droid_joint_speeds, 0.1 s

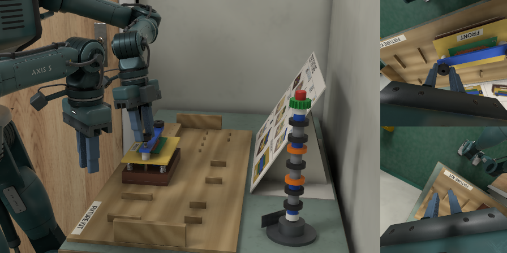R joints 52 64 -64 127 72 -92 15, 345 -248 156, 0 1 -100, -70 71 0, 23. L joints 70 22 -89 110 60 -83 58, 396 9 130, 18 -10 -98, 50 86 0, 27. Torso joints 448. Base. Camera 669 -1205 557, -13 94 -31, 99 14 1

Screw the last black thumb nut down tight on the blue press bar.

[0.00, 0.00, 0.00, 0.00, 0.00, 0.00, -0.01, 0.79, -0.04, -0.04, -0.03, -0.06, -0.05, 0.04, 0.00, 0.84, 0.000, 0.000, 0.000, 0.00]
